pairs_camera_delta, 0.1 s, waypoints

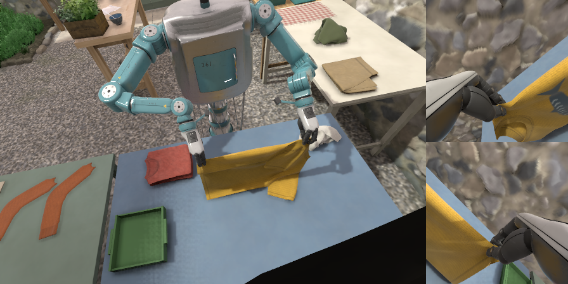R -42 79 810, 17 75 64, 21 61 -77, 0, tips 17 36 125, 22 50 126, 5 47 124. L 357 -3 811, 17 75 64, -22 -61 76, 0, tips 14 -36 125, 22 -49 125, 4 -48 126. Base. Camera 938, -12 -59 -80

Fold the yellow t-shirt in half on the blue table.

R: position x=+0 y=+0 z=-1 rotation rx=+0.7 ry=-0.2 rz=+0.1 grip=+1 thumb thumb_x=+3 thumb_y=+35 thumb_z=-17 index index_x=-4 index_y=-24 index_z=-13 middle middle_x=+0 middle_y=-8 middle_z=-6 | L: position x=+0 y=+0 z=+0 rotation rx=-0.4 ry=+0.2 rz=+0.5 thumb thumb_x=+6 thumb_y=-36 thumb_z=-18 index index_x=-3 index_y=+24 index_z=-13 middle middle_x=+1 middle_y=+11 middle_z=-7 | base forward=+0 left=+0 turn_left=+0.0
